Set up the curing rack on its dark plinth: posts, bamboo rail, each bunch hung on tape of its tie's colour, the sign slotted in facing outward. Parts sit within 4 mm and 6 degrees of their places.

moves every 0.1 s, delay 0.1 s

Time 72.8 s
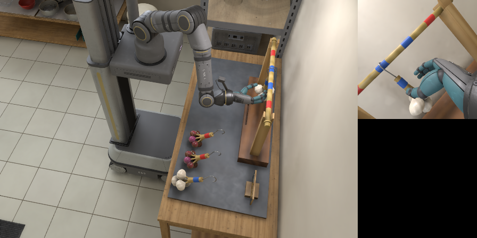C556 R578754459580495560560500420038t512514604i518564605m503565605e510693489

R444502462501501515500
R444503463501501518500
R444503463501501521500e486490497
R446504464502501523500
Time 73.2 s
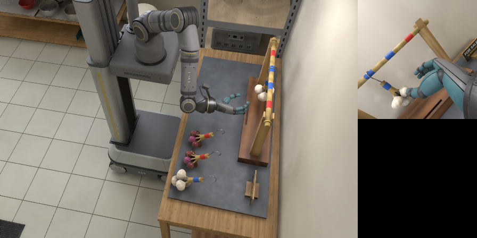C556 R559756446581508559558511419038t512514604i518565605m503565605e503689485

R448506465502501523500
R451509467502502523500
R454515468501502523500
R458521470501501524500
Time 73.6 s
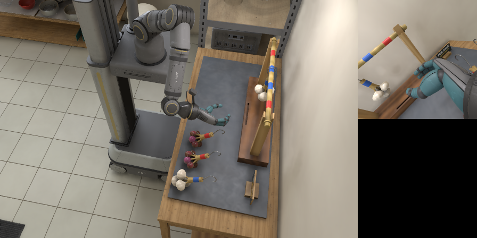C556 R540758433577528558551528419038t512514604i518565605m503565605e499687484

R464529473502501524500
R470534476502501523500
R478536483501501520500
R485532488501501516500
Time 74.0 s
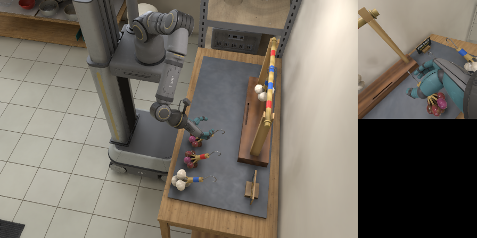C556 R526768423567547558540542419038t512514604i518565605m503565605e499692480

R492521494
R498510498
hold
hold
